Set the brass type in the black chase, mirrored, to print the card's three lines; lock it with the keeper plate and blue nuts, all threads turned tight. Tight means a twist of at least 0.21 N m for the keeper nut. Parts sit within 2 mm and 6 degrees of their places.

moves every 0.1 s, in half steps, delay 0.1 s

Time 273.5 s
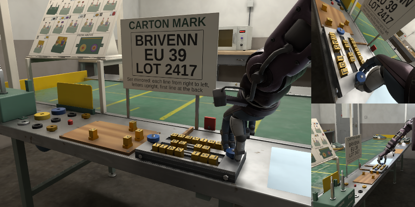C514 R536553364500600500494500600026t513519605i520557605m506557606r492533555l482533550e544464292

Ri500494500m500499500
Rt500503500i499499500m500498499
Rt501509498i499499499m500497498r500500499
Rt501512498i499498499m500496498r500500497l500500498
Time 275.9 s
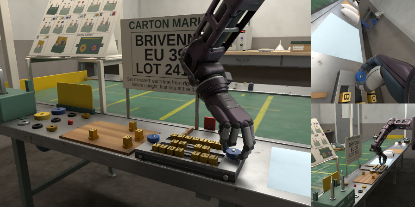C514 R537553363501600500542499409022t512521604i520555605m505556605r492535547l482535542e536462340

R498498502500616502500
R498498502502616500500e508512486
R498498502502614500500
R498498502500612500500
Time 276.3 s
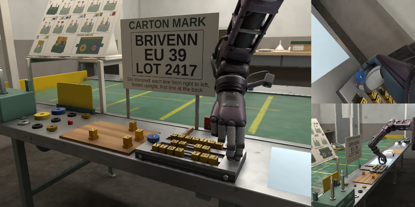C514 R536553364500600500453500412022t512521604i520556605m505556605r492535547l482535542e537466338

R498498500500614500500
R498498500502614500500
R498500500502616500500e528516413
R498500500500612500500e525526397
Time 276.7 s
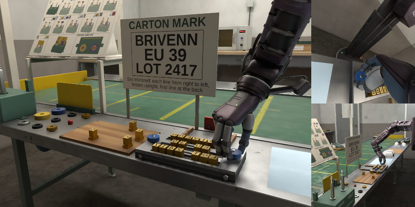C514 R536554364500600500404500473022t513521604i520556605m505556605r492535547l482535542e542469324

R498498500500614500500e519522386
R500498500502616500500m500494498r500501500
R498498500502614500500
R498498500500604500500e498494414
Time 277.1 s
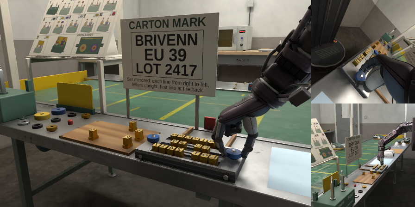C514 R537554364500600500414500551022t513521604i520556605m506556605r492535547l482535542e545470303

R498498500500588500500
R498498500502560502500e495502454
R498498502502530502500
hold
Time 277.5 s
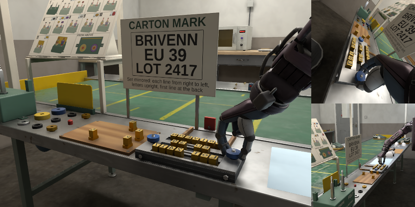C514 R537554364499600501445499584022t513521604i520556605m506556605r492536547l482535542e544470293

hold
hold
R498498500500488498500t500506499i500496499m500497499
R498498500500472498500t500501500i500501500m500501500
R498498500500450500500t500498500i500502500m500502500
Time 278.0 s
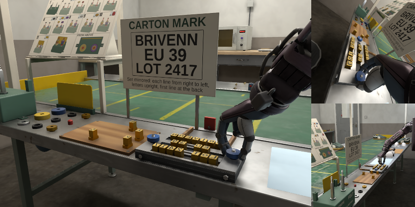C514 R537553364500600501441499581023t513520604i520556605m506556605r492536547l482535542e545471294

R496500500498432500500t500496500i500504500m500504500
R498500500498410500500t500495500i500504500m500504500
R498500500500396500500
R498500500500390500500t500499500i500502500m500503500r500499502l500499501
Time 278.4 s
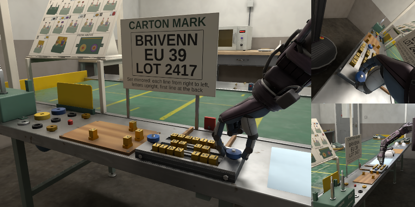C514 R537553364500600500408499540031t513516604i520561606m506560606r492536547l482535542e545474306

R498500500500390498500r500498505l500498504
R498498500500388498500r500500504l500499503e486496594
R498498500498388498500r500500503l501499505e479472601
R498498502498388498500r500500502e473458601
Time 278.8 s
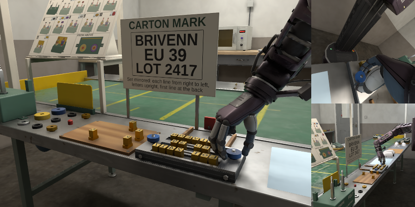C514 R536553364499600501407499464033t513516604i520562605m506562606r492535551l482534546e542473325

R500498500500388498500l500499503e470452593
R500498498500388498500r500500502l500499502
R500498498500388498500r500500502l500500501
R498500498500388498500l500500501e481474536
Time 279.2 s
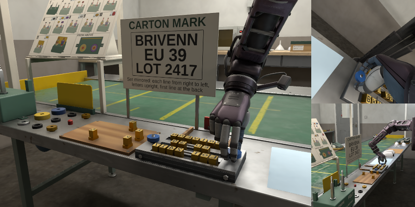C514 R537553364499600500460500408033t513516604i520562605m506562606r492534553l482533549e537465339

R498498500500388498500
R498498500500390498500r500500501
R496498500498390500500
R498500498498390500500
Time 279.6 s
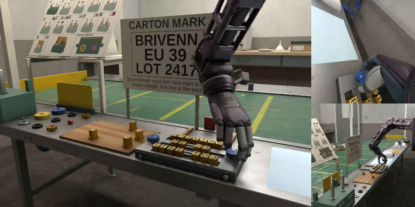C514 R537553364500600500528500404033t513516604i520562605m506562606r492534555l482533550e535460343

R498498500500390500500
R498498500502390500500
R498498500502390500500
R498500500502390498500
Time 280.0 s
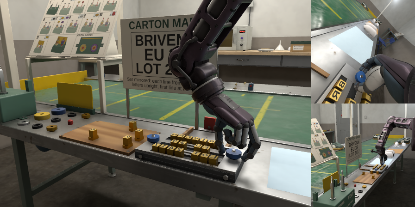C514 R537553364500600499588500453033t513516604i520562605m506562606r492534555l482533550e537458339

R498500502502390498500e537530397
R498500502502388500500e535536369
R498498500502390500500e526536355
R498498498502390500500
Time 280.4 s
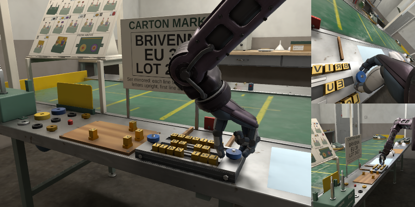C514 R536554364500600499592501538033t513516604i520562605m506562606r492534555l482533550e545465312

R500498500502390500500
R500498500502392500500
R502500498500394500500
R504500498502408500500
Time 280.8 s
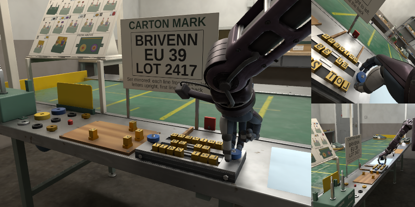C514 R536554363500600499539501592033t513516604i520562605m506562606r492534555l482533550e545465293

R502498502502426500500e498496488
R502498504502454500500
R502498504502480500500
hold
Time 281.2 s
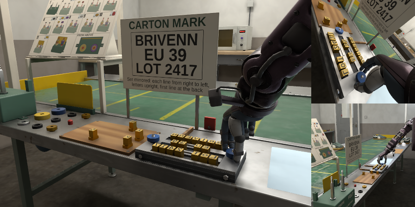C514 R536553364500600500496500600033t513516604i520562605m506562606r492534555l482533550e544465292

hold
Rt500504500i500496500m500496500
Rt500505500i500494500m500494500
hold
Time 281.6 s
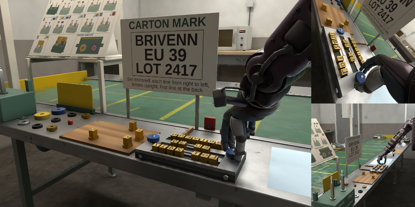C514 R537553364500600500495500600028t513519604i520559606m506559606r492534555l482533550e544465292

Rt500501500i500494500m500494500
Ri500498500m500499500
Rt500505499i499497499m500497499
Rt500511498i499496499m499496498r500500498l501500498
Rt501513497i499494498m499494497
Rr500500498
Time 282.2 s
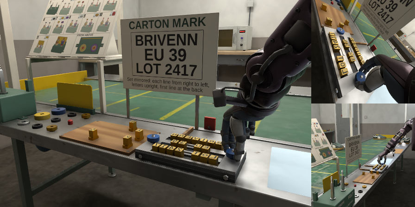C514 R537553364500600500495500600023t513520604i520556606m505556605r492534554l482533549e544465292

R496500500500520500500t501513497i499493498m500493498r500500498l501500498
R496500500500546500500t501512497r500500498
R498500498498576500500r500500498l500500498e489554468
R500500500500598498500
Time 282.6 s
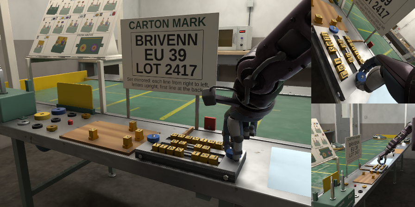C514 R536554364499600499523501597022t510521604i520555605m505556605r492534552l483533547e543472287

R500498500502612498500t504512498r500500498l500500498
R498498502502616498500
R498498502500600500500e506524568
R498498502500574498500t504512497i499493498r500500498l500501499
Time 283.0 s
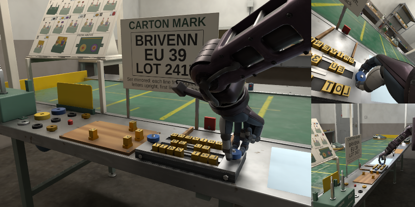C514 R537554364500600500584500555022t511521604i520556605m505556606r492534550l482533545e544478296

R494500502500558500500e504494564
R494500502500554500500e506456590
R494500504498562500500e501422624
R498500502498584500500t504510498i498491498m500492497r499501499l500501499e484416646
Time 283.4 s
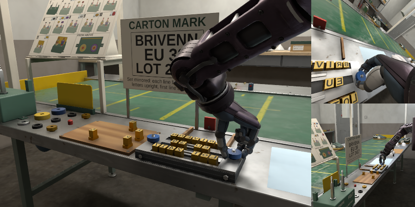C514 R536554364499600500599500517022t511522604i521557605m505557606r492534548l482534544e544472314

R500498500498604498500
R500498502498614498500
R500498502498616500500e468480579
R498498502500618500500t504511497m500494498r500501499e472490561
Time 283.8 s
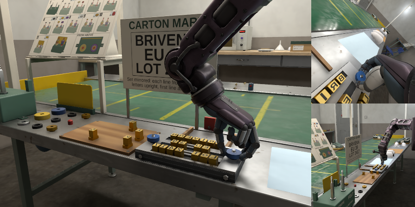C514 R537554363500600500583500445022t512521604i520556605m505556605r491535548l482535543e539463335

R498498502500618500500e481500540
R498498502500616500500e487506526
R498498502500616500500e494510514
R498498502500616500500e500512500
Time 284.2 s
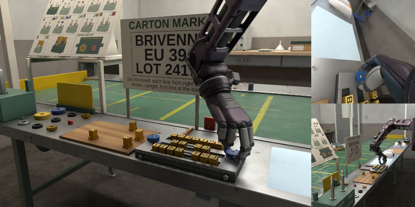C514 R536554363500600500517500401022t513521604i520556606m505556605r491536547l482535543e536463341

R500498502500616500500
R500498502500616500500e515522474
R500498502500616500500
R500498502500616500500
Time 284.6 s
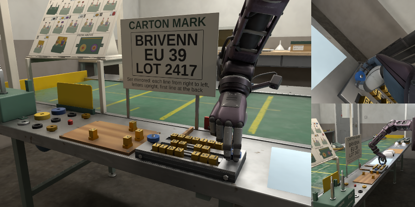C514 R536554364500600499448499414022t513521604i520556606m505556605r491536547l482535543e537466338

R500498500500616500500
R500500500500614500500e526516417
R498500500502616500500e527522397
R500498500502616500500e521522387
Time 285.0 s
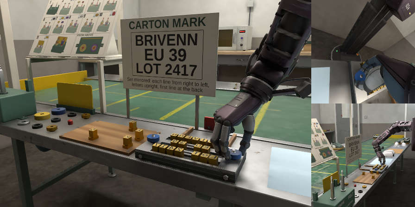C514 R536554364500600500401499488022t513521604i520556606m505555605r491536547l482535543e543470320

R500498500500618500500
R500498500500616500500
R498498500502608500500e498496404
R498498498502594500500
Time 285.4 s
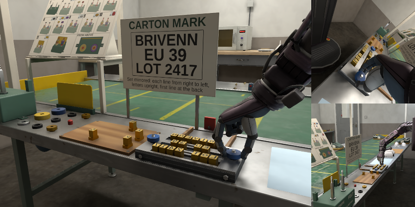C514 R537554364500600500422500562022t513521604i520556606m505555605r491536547l482535543e545471300

R498498500502570500500e495498448
R498498500502536500500
Rt502510498i499493498m500496498r500501500
Rt502508499i499494499m500497499
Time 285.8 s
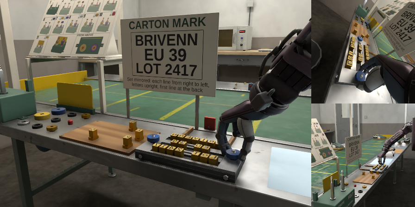C514 R537554364500600501445499583022t513521604i520556606m505555605r491536547l482535543e544470293

R496498500
Ri499494498
Rt502508499i499495499
R498498500500492500500t501503499i500498499m500499499
R498500500500478500500t500499500i500501500m500501500
R498500500500456500500t500497500i500503500m500503500
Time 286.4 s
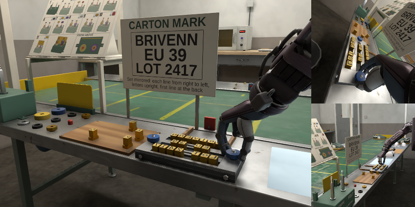C514 R537554364500600501442499581024t513520605i520557606m505556605r491536547l482535543e545471294

R498500500500436500500t500495500i500504500m500505500
R498500500500412500500t500495500i500506500m500506500r500498502l500500501
R498500500500396498500t500498500i500504500r500499502l500498505
R498498502500388498500i500502500m500502500r500498506
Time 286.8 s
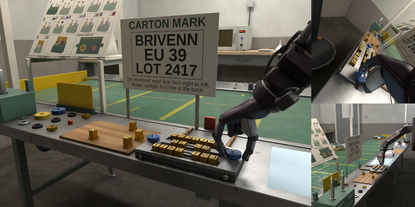C514 R537554363499600501414499551032t513516605i520561606m505561605r492536547l482535543e545473301

R498498502498386498500r500500504l500499502
R498498502498384498500t499501500r500500502l501500501e485498602
R498500500498384498500r500500502l501500501e479474603
R498498500500384498500i500499500l501500503e473454605
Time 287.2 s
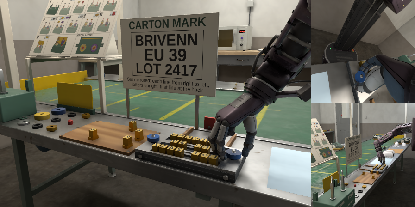C514 R536554364499600500406499465034t513516605i520563606m505563605r492535552l482533547e542473325

R500498500500384498500l500500501e470454593
R500500496498382498500r500500502l500500502e470460573
R500498498500384498500
R498498500500386498500
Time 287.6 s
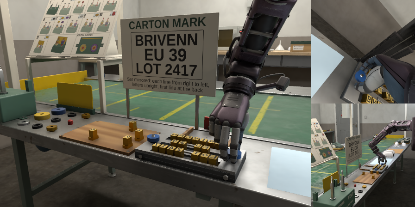C514 R537554364500600500463500407033t512516605i520562606m505562605r492534554l482533549e536465340

R498498500500386500500r500499501
R498498500500384500500
R498498500500384500500
R498498500500386498500e506482486
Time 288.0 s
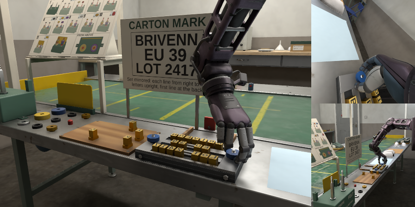C514 R537554364499600500543500410033t512516605i520562606m505562605r492534556l482533550e534459343

R498498500500386498500e519496464
R498500500500388500500e527508447
R498500500502386500500
R498500500502386500500
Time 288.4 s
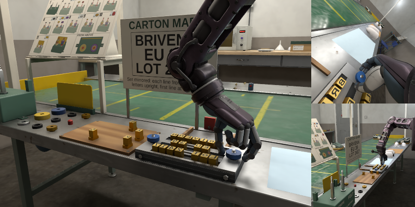C514 R537554364500600499595500468033t512516605i520562606m505562605r492533556l482533550e539460333

R496498502502384500500e537526383
R498500500502386500500e532538359
R500498500502386498500
R500498500502400498500
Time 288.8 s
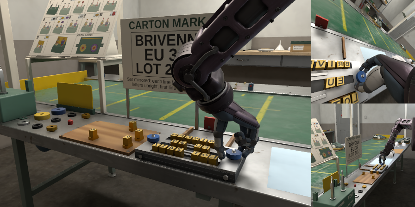C514 R536554364499600499588501548033t512516605i520562606m505562605r492533556l482533550e545464309

R500498502502418500500
R502498500502450500500
hold
hold
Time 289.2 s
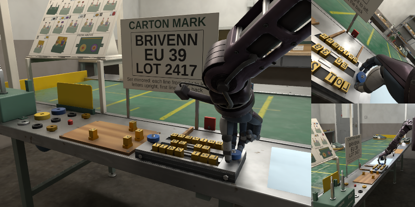C514 R536554364500600500554500584033t512516605i520562606m505562605r492533556l482533550e545467296

Re495522480
hold
hold
hold
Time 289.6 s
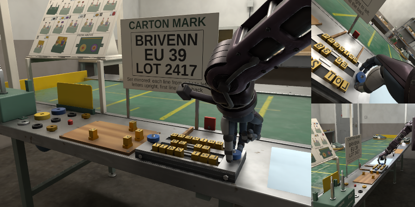C514 R537554364500600500555500584033t512516605i520562606m505562605r492533556l482533550e545470293

Rt500506500i500493500m500495500
hold
Ri500493500m500495500
Rt500500499i500493500m500495500
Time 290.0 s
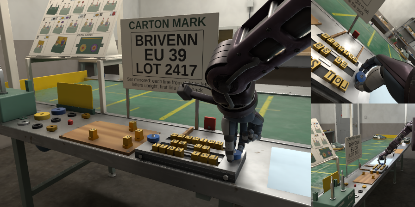C514 R537554364500600500555500584026t512519605i520557606m505559605r492533556l482533550e545470293

Ri499498500m500495500
Rt500505499i499496499m500498499
Rt502518496i498491497m500495497r500500498l500500498
Rt503528491i498486495m499490495
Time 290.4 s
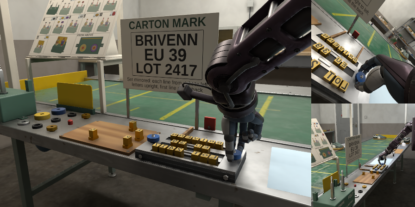C514 R537554364500600500555500584024t512519604i520555606m505556606r492533556l482533550e545470293

R498500500500510500500t503531488i498484494m499487494r500500497l501500498
R500500500500534500500l501501498e500518508
R500500500500564500500i497483494m500486495r500500498e499534524
R500500500500590500500i496484494r500500498l500500498
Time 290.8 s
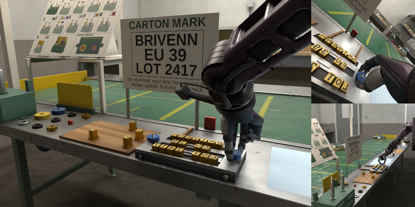C514 R536554364500600500567500574020t512522604i521553606m505556605r492533553l483533548e545473296

R500502500500598500500m500486494r500500498l500500498e500522580
R498502500498586500500e499486602
R498502500498568500500r500500498l500500498e495452610
R500500498498562500500e489440606
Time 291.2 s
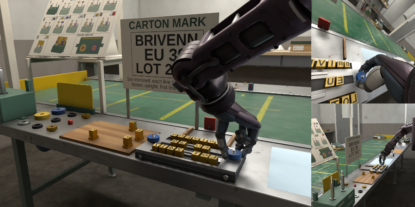C514 R536554364500600501598500521020t511522604i520554606m505556605r492533551l482533546e544471314

R500500496498572500500e479448603
R500500496498592500500t505529489r500501498l500501499
R500500496498606500500
R498500496498612500500
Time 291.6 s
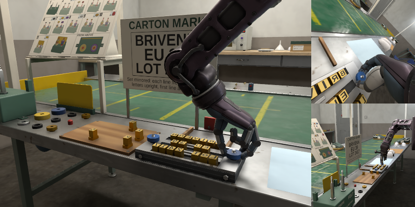C514 R537554364500600500597500475020t512522604i520554606m505556605r492533549l482533544e541464329

R498500498500614500500
R496500498500612500500
R496500498500612500500r500501499l500501499
R496500498500614502500
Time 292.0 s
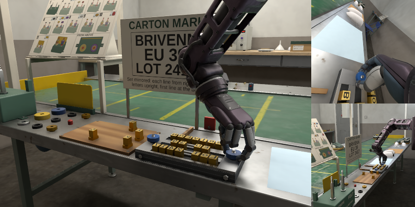C514 R537554364500600500541500409020t512522604i520554606m505556605r492534548l482534544e536464340

R494500500500614502500e500508502
R494500500500612500500
R494500500500612500500r499501500
R496500502502614502500e519516458
